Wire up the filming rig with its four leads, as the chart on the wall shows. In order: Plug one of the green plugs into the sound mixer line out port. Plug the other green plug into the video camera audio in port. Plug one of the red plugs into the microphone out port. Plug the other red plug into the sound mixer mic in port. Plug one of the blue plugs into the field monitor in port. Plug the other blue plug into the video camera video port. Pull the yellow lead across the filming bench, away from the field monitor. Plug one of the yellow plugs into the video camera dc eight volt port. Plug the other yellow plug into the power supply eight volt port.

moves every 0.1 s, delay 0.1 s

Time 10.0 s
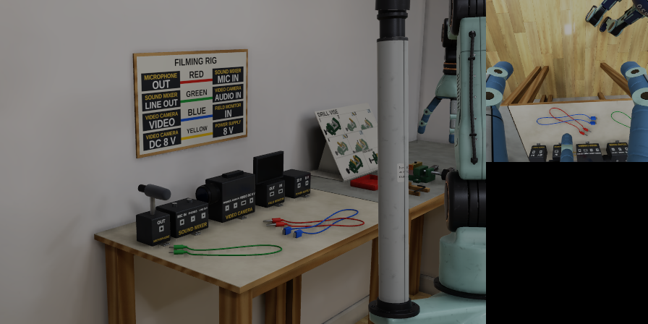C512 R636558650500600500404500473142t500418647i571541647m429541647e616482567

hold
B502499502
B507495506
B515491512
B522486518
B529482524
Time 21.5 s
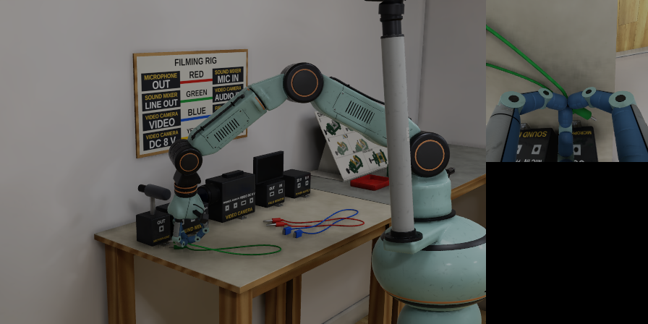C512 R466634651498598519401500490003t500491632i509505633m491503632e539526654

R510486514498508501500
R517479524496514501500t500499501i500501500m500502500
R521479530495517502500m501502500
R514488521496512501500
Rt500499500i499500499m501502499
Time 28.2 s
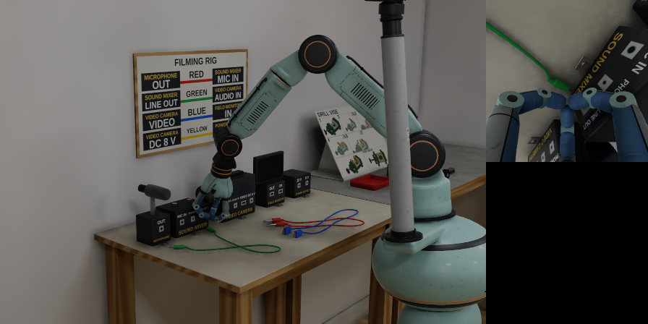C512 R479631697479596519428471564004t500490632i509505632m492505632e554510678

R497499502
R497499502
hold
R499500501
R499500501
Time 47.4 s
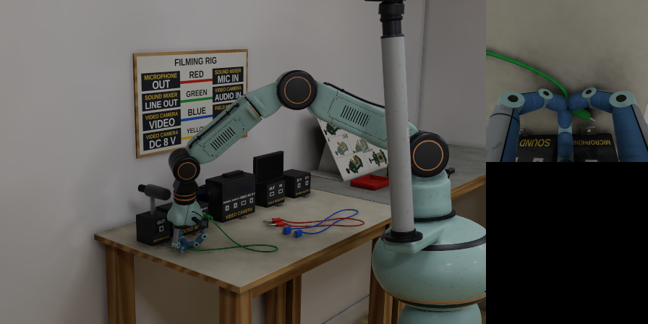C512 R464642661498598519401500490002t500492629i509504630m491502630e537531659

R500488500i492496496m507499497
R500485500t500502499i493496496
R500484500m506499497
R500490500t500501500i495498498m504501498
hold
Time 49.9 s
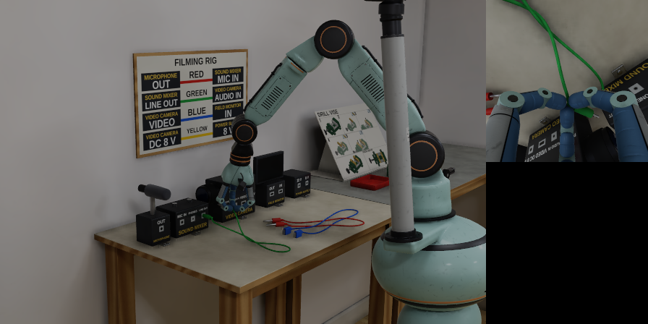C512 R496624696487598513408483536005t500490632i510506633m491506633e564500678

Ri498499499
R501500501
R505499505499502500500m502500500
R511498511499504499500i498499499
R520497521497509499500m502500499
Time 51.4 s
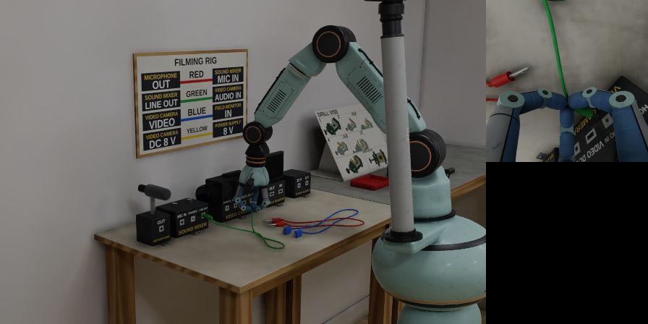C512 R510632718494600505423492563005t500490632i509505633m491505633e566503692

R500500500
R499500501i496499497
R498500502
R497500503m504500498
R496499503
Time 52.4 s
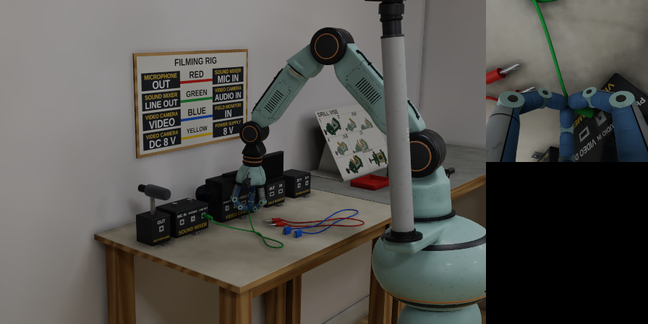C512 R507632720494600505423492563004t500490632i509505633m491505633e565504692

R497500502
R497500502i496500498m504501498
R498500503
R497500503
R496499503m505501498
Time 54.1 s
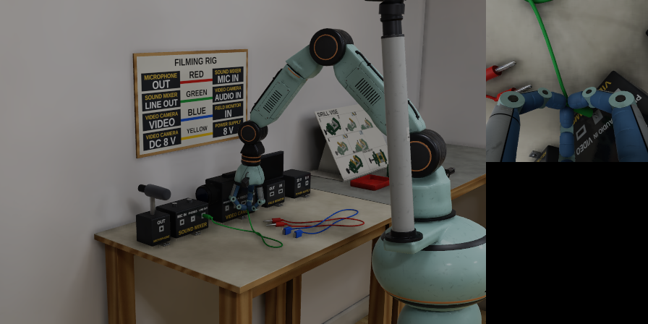C512 R507631721494600505423492563005t500490633i509506633m491506633e564505693

R507500494
R507500495m506500497
R504500497i495499497
Ri494498496m506499496
Rm506498496
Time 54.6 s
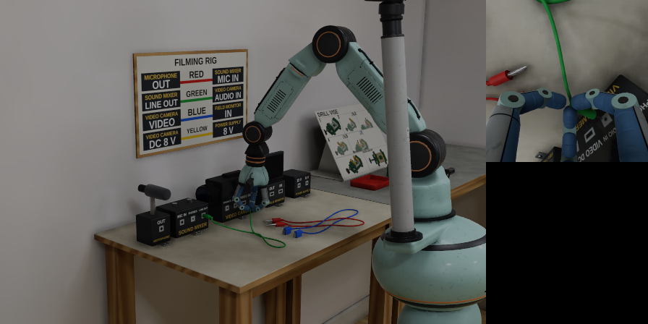C512 R510631719494600505423492563008t500490633i509509634m491510634e566503692

Ri494497496m506497496
Ri494496496m506497496
Ri494496496m506496496
Ri494496496m505496496
Ri494497496
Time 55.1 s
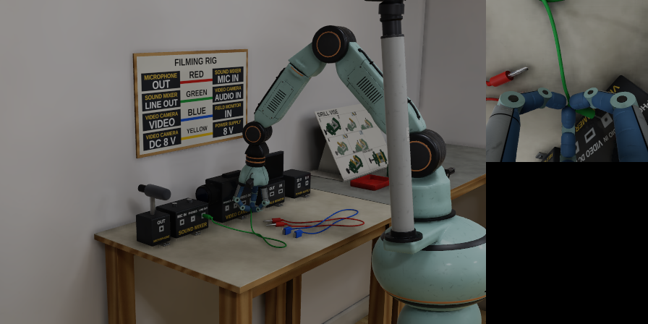C512 R510631718494600505423492563005t500490633i509507633m491507633e566503692

hold
hold
R499501500500502500500
R498502501500504500500
R498503502500505500500
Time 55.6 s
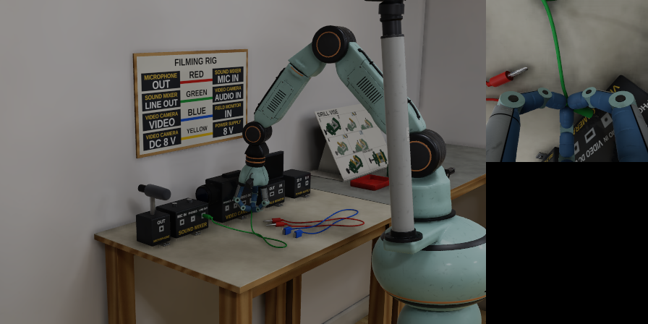C512 R510632718494600505424492564004t500490633i509505632m491505632e566503692

R498504502500506500500m506499497
R498504502500505500500
R498503501500503501500i495499496
hold
R500500500500501500500
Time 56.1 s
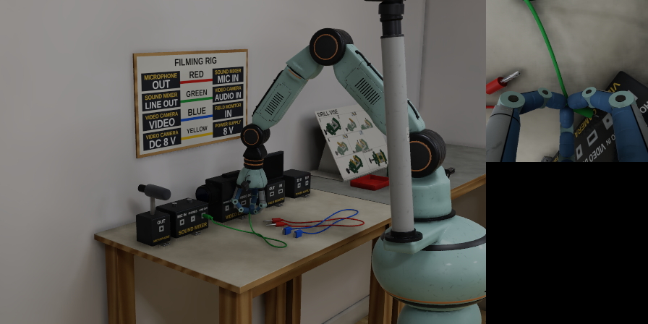C512 R508634719494600505429492570004t500490633i509505632m491505632e564505692

hold
hold
R500499500500498500500i494500497
R500497500500496500500
R499496500500494500500
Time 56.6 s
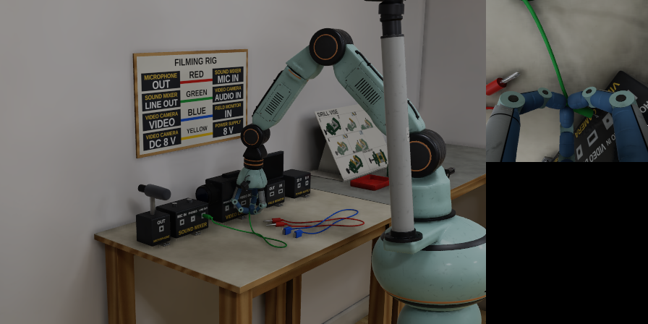C512 R508633719494600505429492570004t500490633i509505632m491505632e564505692

R499496500500493499500
R500496500500495499500m505500498
R500497500500497500500
hold
R500500500500499500500i493500497
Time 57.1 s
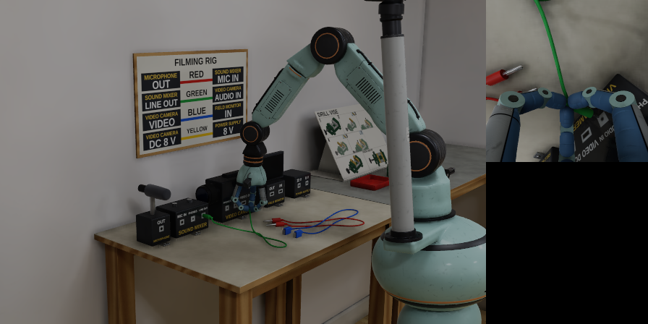C512 R508631719494600505423492563004t500490633i509505633m491505633e565504692

hold
Rm505500497
hold
R499501502i494500496m505500497
R498502504
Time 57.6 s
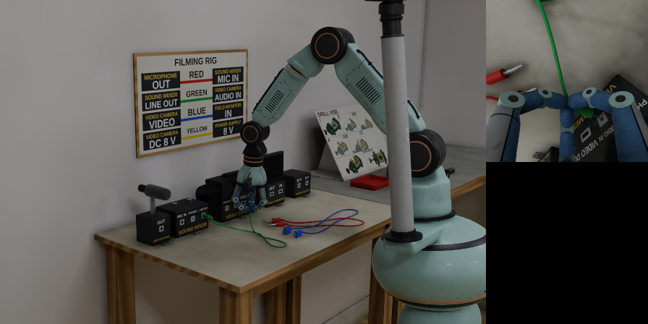C512 R508631719494600505422492562004t500490633i509505633m491505633e565504692

R497502504
R497500503
R498500502
R498500502
R497500503
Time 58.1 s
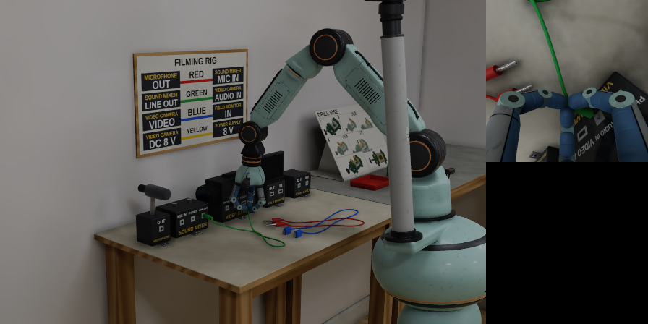C512 R507632721494600505422492562004t500490633i509505633m491505633e564505693

R497500503
R497499502m505500497
R496499502
hold
hold
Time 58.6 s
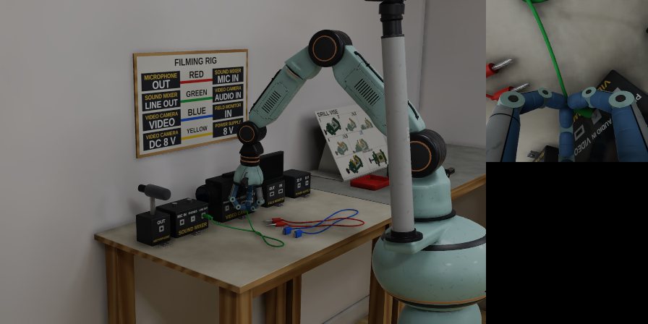C512 R506632722494600505422493563004t500490633i509504632m491504632e563506693

R498499502i494502497
Rm505502498
R498499501501500501500
R498499501503500504500t500500499
R498500501505500506500m506503498
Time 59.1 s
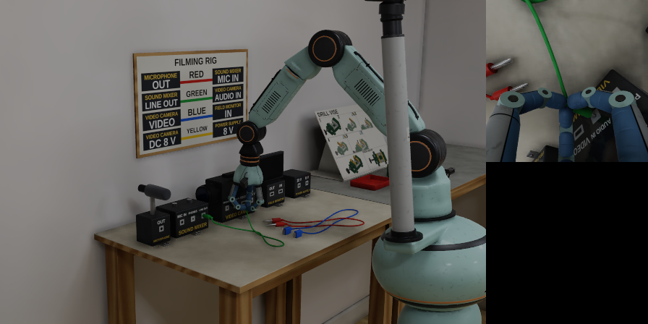C512 R506632722494600505422492562004t500490633i509504632m491504632e563506693

R498500501506500507500i494502497
R498500501507500507500
R498499501507500507500
R498499501507500508500i494503497
R498500501507500508500t500500501
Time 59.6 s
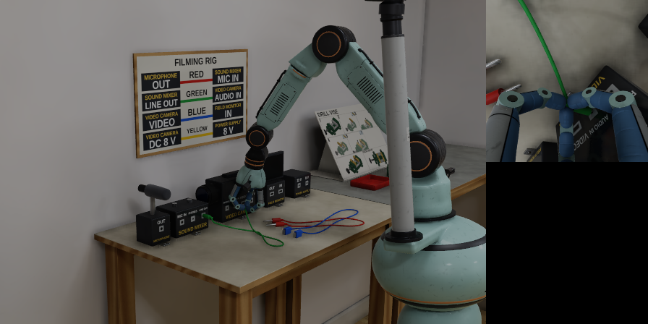C512 R505632722483597515424478561004t500490632i509504632m491504632e566503691

R497499501506500507500m506503498
R496499501503500505500
R495499503i494503498
R495499504t500499501
R494499505m506504499
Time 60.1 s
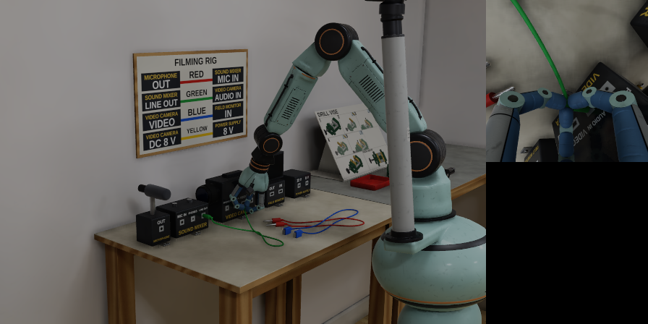C512 R504632723473593524427464558004t500490632i509504632m491504632e567501690

R493499505i493504498m506505499
R492499505i493505498m506507499
R492499506i493506498
R491499507t500501500i493507498
R491498506i492508498m505509499
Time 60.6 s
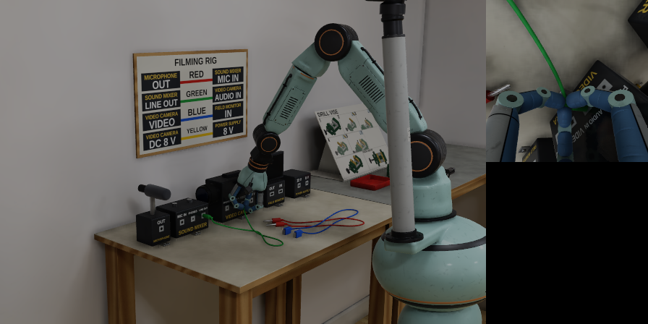C512 R503631724473593524427464558004t500489633i510502632m491502632e567502690

R491497506m505510500
Rt500502500
Ri492510499m505511500
Rm505512501
Rt500503499i492511498m505513500
R493498505t500497499i498515498m500516500
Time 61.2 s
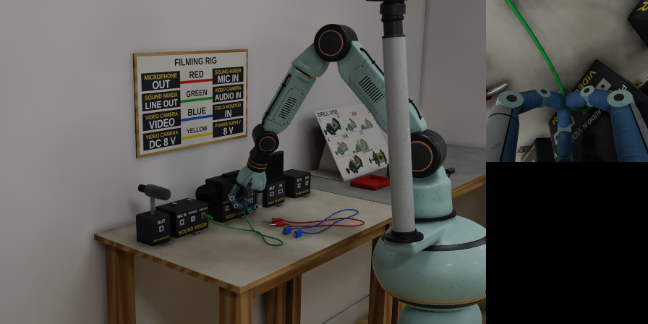C512 R503631724473593523427465558004t500488633i509502632m491501632e566502690

R498499501t500494499i500517498m497519500
R504500496t500493500i500517499m497519501
R506499495t500496500i500516500m497517501
R505497496t500499500m499512500
R506492495i503501501m499498500
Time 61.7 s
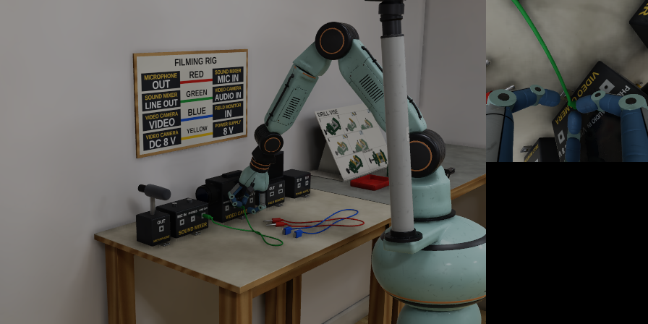C512 R505631723472593524427464558026t500482633i510518631m487520632e567501689

R505484494i504492502m499491501
R507477493i503490501m500490500
R509475493500499499500t500498500i504494501m497493500
R511484494500496498500
R513496495499491496500
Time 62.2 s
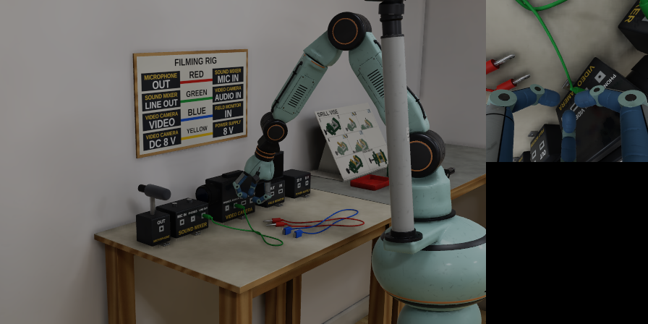C512 R509621719473593523426464557022t500481633i516510632m485511632e575494685

R519502494499482491500
R525504492499473487500
R527506491500469485500
R525508491502469485500
R523512491505469486500
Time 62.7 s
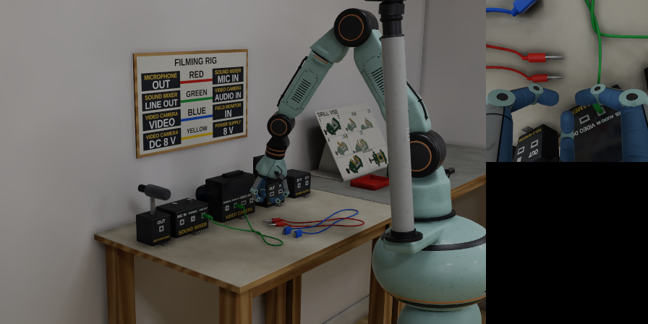C512 R521623715484598514404482520024t500480633i517510633m483510633e579492685

R523516492506471487500
R520518493505479490500
R517520494504486494500
R510516496502494497500
R506510498500499499500
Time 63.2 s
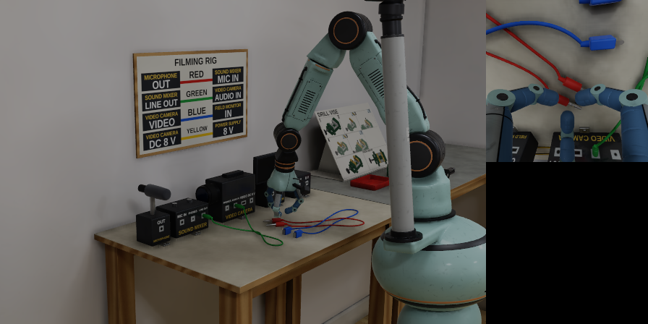C512 R532631711495598518402499480024t500480633i517510633m483510633e576494685

R503505499
R501501500500500500500
R500500500
hold
R501500500
R506503502
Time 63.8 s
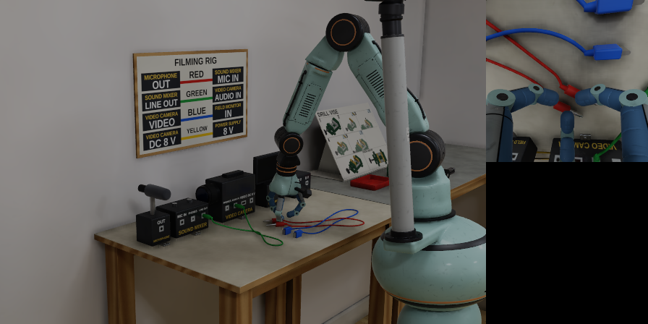C512 R534634711496598518402500479024t500480633i517510633m483510633e574495686

R511506504500499500500
R508510503
R502513500
R500511500
R500507500
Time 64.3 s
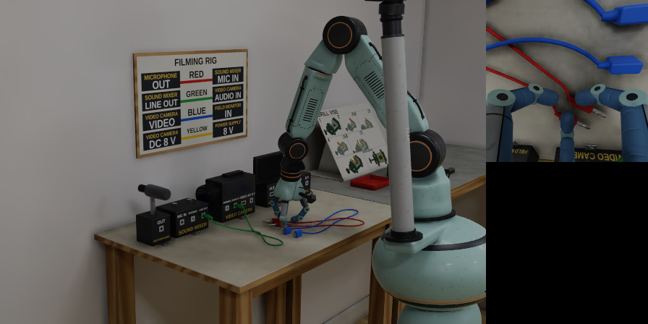C512 R537639712496598518403500478024t500480633i517510633m483510633e572497688

R500505500
R500503500
hold
hold
Rt500505500i496498500m504497500
hold
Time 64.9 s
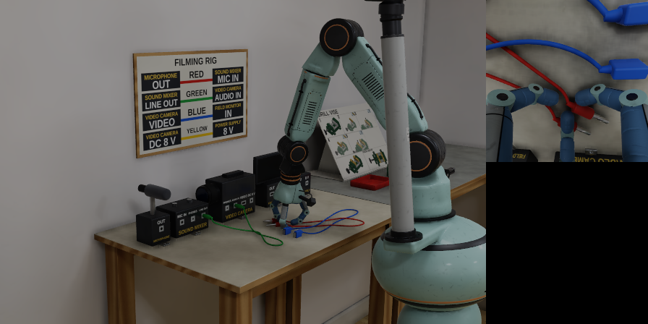C512 R537641712496598518403500478023t500480633i517510633m483510633e570499689

Rt500505500i496497500m504497500
Rt500504500i496497500m504497500
Rt500504500i500500499m500500499
Rt500499500i498500499m502500499
Rt500501498i495498497m505498497
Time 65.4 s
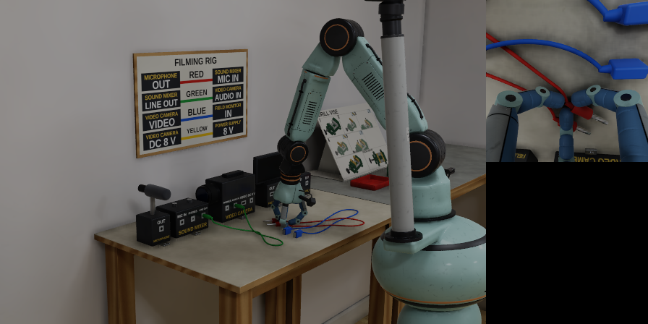C512 R537641712496598518403500478013t500488633i514507633m486507633e571498689

Rt500504496i490495494m510495494
Rt500508494i486493490m514493490
Rt500507496i486494491m513494491
Rt500505498i490496494m510496494
Rt500506497i490495493m511496493
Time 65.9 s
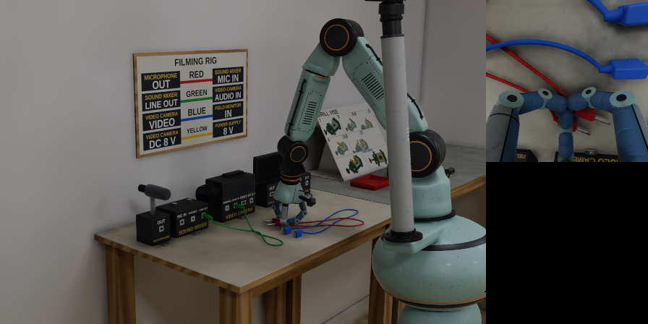C512 R537641712496598518403500478002t500491629i509504630m491503630e570499689

R500498500i489495493m511495493
R500496500t500504498i492496495m509497495
R500493500t500502500i495498498m505499498
R500490500t500501501i496499499m504500499
R500487500t500501500i496499498
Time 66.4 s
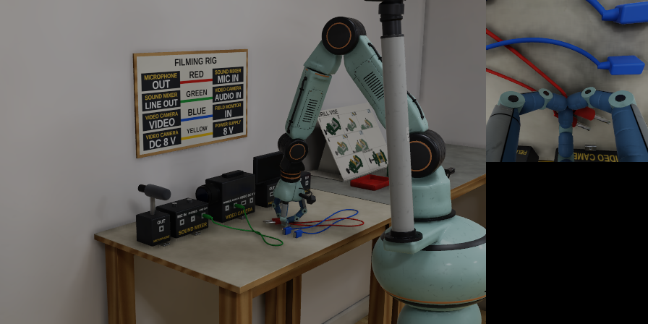C512 R537638712496598518403500478002t500492631i509504631m491503631e572497688

R500484500m505499498
R501487499t500502499i495498497
Rt500501499i496499498m504500498
R500499500t500501500i497500499m503500499
hold
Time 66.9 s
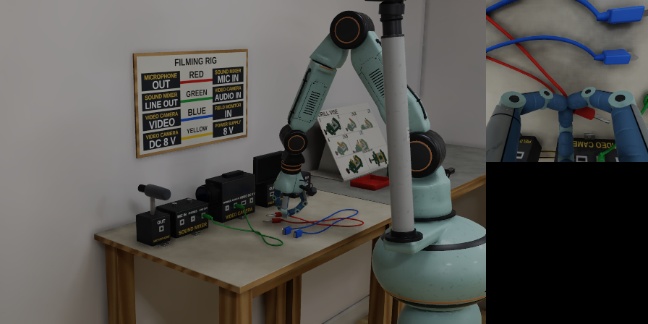C512 R537633712496598518403500478002t500492631i509504632m491503632e577494686

Rt500500501
Rt500498501i500501500m500502500
R499499500
R495495497500501500500i500502500m500502500
R494493495500502500500t500499500
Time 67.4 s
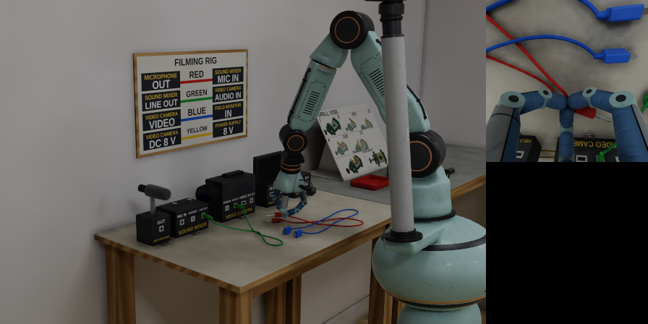C512 R536632712496598518402500478004t500490632i509505633m491505633e577494685

Ri499501500
R499499499
hold
Ri499499499
hold
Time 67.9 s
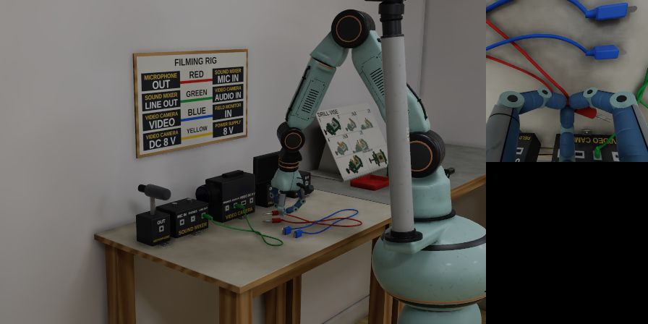C512 R535631710496598518402500479006t500490632i509506633m491506633e577493684

R497497497500501500500m501500499
R492493494499503500500
R482487485498506501500i498499499
R471483476498510502500
R465485471497514503500m502499500
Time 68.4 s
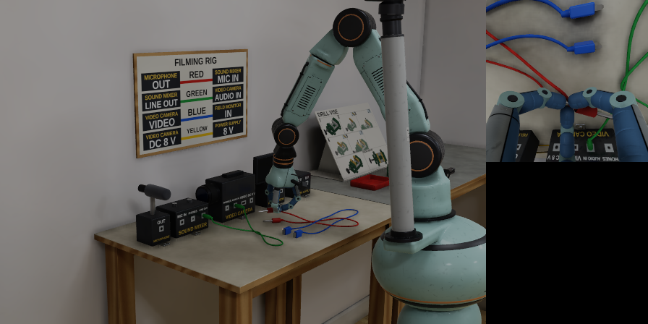C512 R529627706497599517401499486005t500490632i509505633m491506633e578492682

R461491468496516503500
R461497468496517504500
R461501467497518504500i498500499
R462502468497519505500
R461502468496519505500m501500499
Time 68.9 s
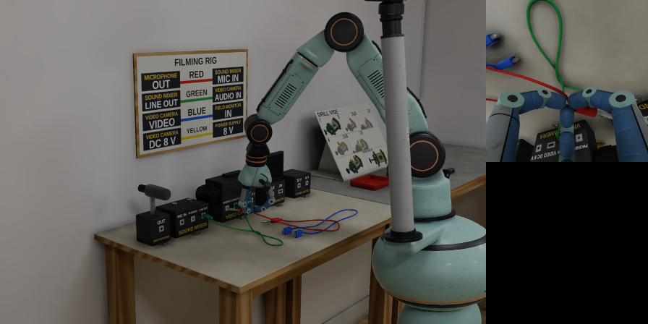C512 R508623688495599513402493519005t500490632i509505633m491505633e570495676

R462502468496519505500
R462503468497519505500
R461503467498519506500i498501499
R461502467499518506500m502499499
R462502468499516505500
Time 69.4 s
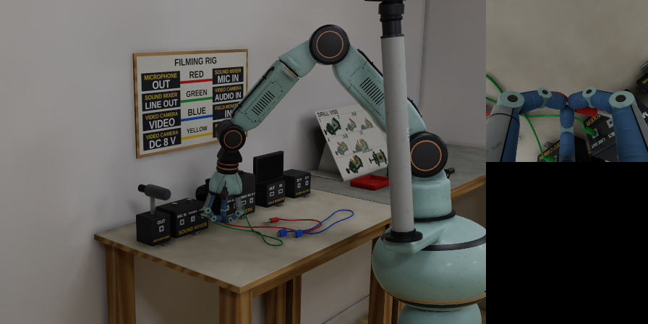C512 R487625670490599511416486553005t500490632i509505633m491505633e558503668

R461503468498514505500
R460506470499511504500m502499498
R460509474500507503500
R464514482500504502500i497500498
R472517492
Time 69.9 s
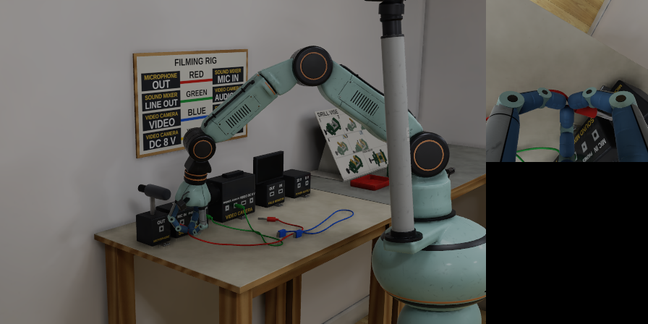C512 R465628654487598512431482570005t500490632i509505633m491505633e546516659

R482515500
R490510503i498501499
R496506503
hold
hold
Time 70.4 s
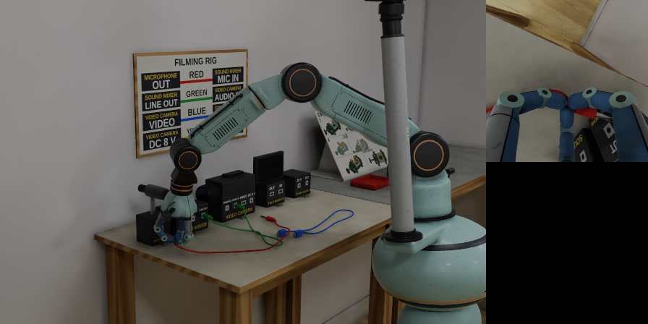C512 R458634653487598512431482570005t500490632i509505632m491505632e539526657

hold
Rm503500499
hold
hold
Ri497500499
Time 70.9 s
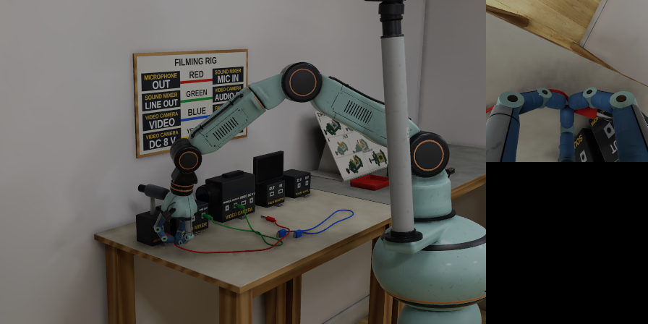C512 R458634653486598512431482570005t500490632i509506633m491505633e539526658

hold
hold
R501500503
R503501506m503499499
R505501509
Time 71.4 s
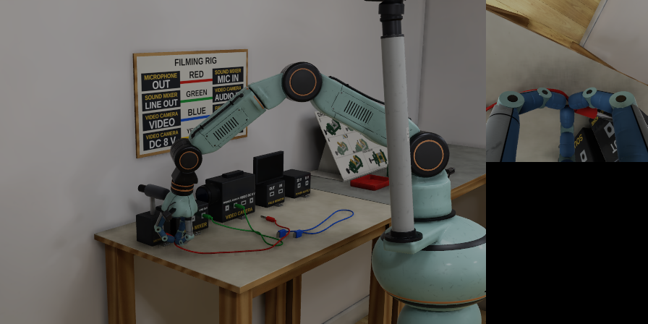C512 R458634654486598512431482570005t500490632i509505633m491505633e539526658

R505501511
R504501509
R503501506i497499498
Rm502499498
hold
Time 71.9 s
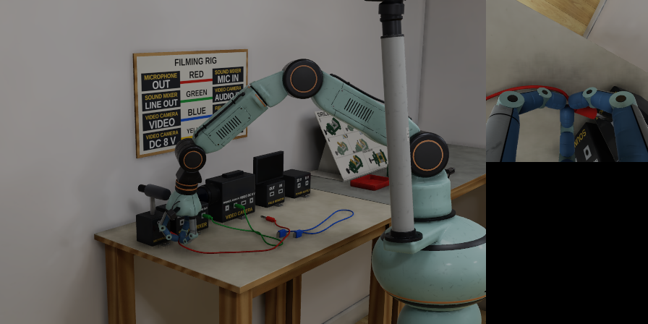C512 R460635658486598512431482570005t500490632i509505633m491505633e540524660

hold
R500500500
R499500501
R498500502
R498500503
R497499502
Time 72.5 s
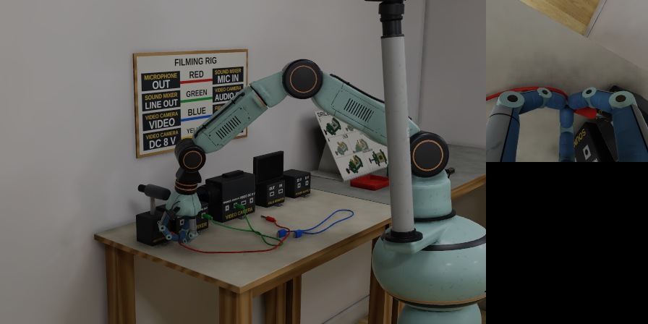C512 R460635659486598512431482570004t500490632i509505633m491505633e540525661

R497499502i497500498
R497500502
R497500503
R497500503
R496499503
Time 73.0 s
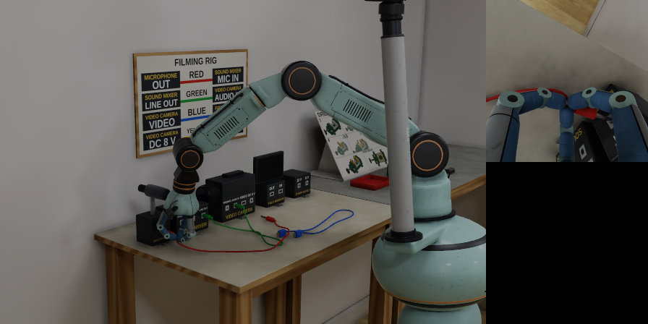C512 R458635660486598512431482570004t500490632i509505632m491505632e540526661

R496499503m503500498
R497499503m503501499
Ri497502499m503502499
Ri497503500m503503500
Ri497504500
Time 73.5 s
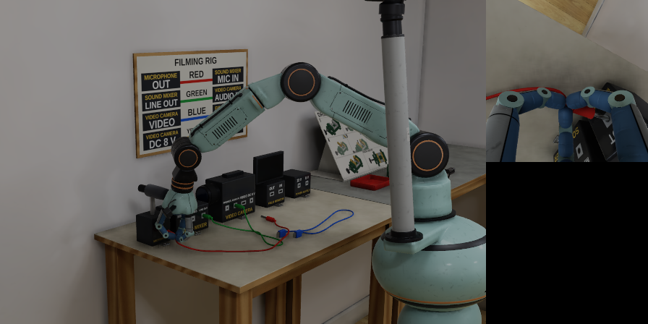C512 R457635661486598512431482570004t500489633i509503632m491503632e539526661

hold
Rt500501500i497505500m503503500
hold
R498498501502499502500
R498497502505499505500i498506500
R498496502506499507500i498506499m504503499
R498496501506499508500
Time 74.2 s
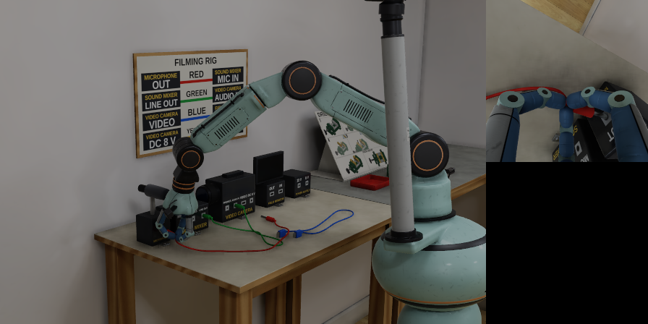C512 R457634661483597516431477569004t500490633i509503633m491504633e540525661

R498497501507499508500i497506499m504503499
R498497502507499507500
R497498502505500505500m503502499
R495499504
R495500505t500499501i496503499
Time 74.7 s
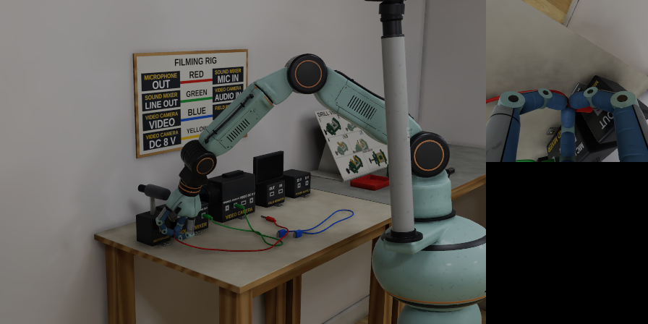C512 R456632662470592526434461564005t500491632i510506633m491507633e542521658

R495500505i495503499m503500498
R495500505t500498501m503500498
R495500505
R495500505t500499501m504501498
Rt500499502
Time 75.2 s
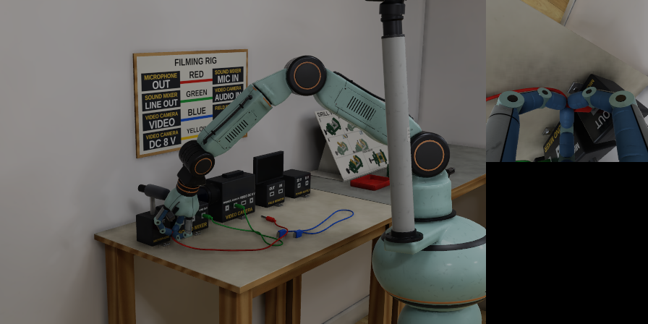C512 R455632663470592526434460564005t500490632i509504632m491505633e542522658

hold
hold
hold
R496500505
R494500506i495507500
R494499506m505503499
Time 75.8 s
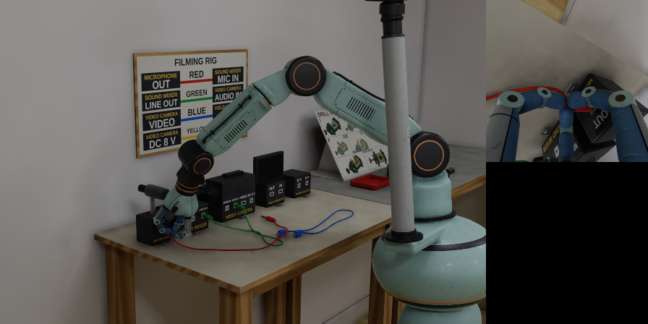C512 R454632664470592527434460564004t500490632i509504632m491504632e542522659

R494499506i495507499
R494499507
R494499506i495508499
R493499506
R492499508
